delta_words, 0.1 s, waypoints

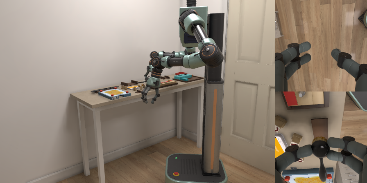R 81 462 2078, -22 96 -17, 58 -1 -82, 20, tips 0 -21 129, 12 17 130, -12 16 130. L 55 428 1394, -27 96 -10, 83 29 48, 35, tips 0 27 146, 12 -26 147, -12 -25 146. Base. Camera 539, -1 26 97, 100 3 0

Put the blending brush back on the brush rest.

R away 2 tipaway 0 close 14t500515493i500485492m500487493 L up 2 away 2 tipaway 0 open 1t500500500i500500500m500500500 B500500500
